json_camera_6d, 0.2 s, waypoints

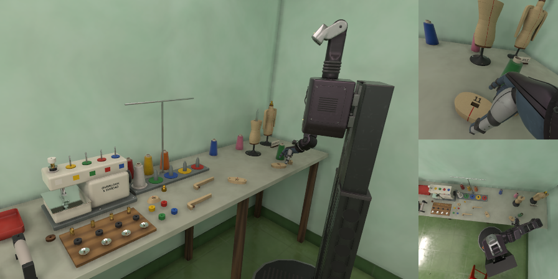R 451 122 1591, -49 84 21, -17 -33 93, 52, tips 13 -4 105, 13 83 105, 5 37 62, -8 34 56, -18 33 49. Base. Camera 625, 5 -95 -30
{"arm": {"position": [0.451, 0.122, 1.591], "rotation": [-0.853, -0.424, -0.303, -0.165, -0.330, 0.929], "gripper": 0.052, "thumb": [0.013, -0.004, 0.105], "index": [0.013, 0.083, 0.105], "middle": [0.005, 0.037, 0.062], "ring": [-0.008, 0.034, 0.056], "little": [-0.018, 0.033, 0.049]}, "base": [0.000, 0.000, 0.000]}

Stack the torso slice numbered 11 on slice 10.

{"arm": {"position": [0.448, 0.128, 1.593], "rotation": [-0.854, -0.424, -0.302, -0.165, -0.330, 0.930], "gripper": 0.047, "thumb": [0.013, 0.000, 0.105], "index": [0.013, 0.078, 0.105], "middle": [0.005, 0.036, 0.062], "ring": [-0.008, 0.034, 0.055], "little": [-0.018, 0.033, 0.049]}, "base": [0.000, 0.000, 0.000]}
